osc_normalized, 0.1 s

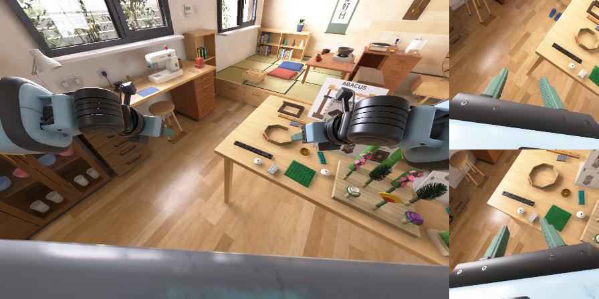R 486 -229 362, 67 10 -74, 14 -99 0, 60. L 488 233 362, 66 -9 -74, -13 -99 0, 60. Base. Head 3 45. Camera 114 5 670, 70 4 -71, 5 -100 0

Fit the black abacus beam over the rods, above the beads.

[0.000, 0.000, 0.000, 0.000, 0.000, 0.000, -0.08, 0.000, 0.000, 0.000, 0.000, 0.000, 0.000, -0.10, 0.162, 0.066, -0.057, 0.000, 0.000]
